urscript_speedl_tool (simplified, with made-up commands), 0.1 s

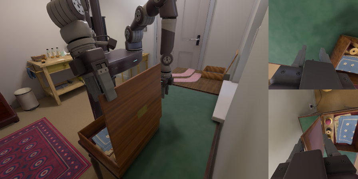R -97 173 295, 28 94 -21, -74 35 57, 60. L 163 387 644, 1 100 1, -60 1 -80, 43. Base. Camera 1269, -3 47 88, 100 6 0

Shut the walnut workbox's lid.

right: speedl(in_tool([-0.001, 0.217, -0.005, 0.15, -0.01, 0.00]), a=5)
right: rq_move(93)
left: speedl(in_tool([-0.002, -0.004, 0.001, -0.02, 0.01, -0.01]), a=5)
left: rq_move(139)
set_base([0.000, 0.000, 0.00])
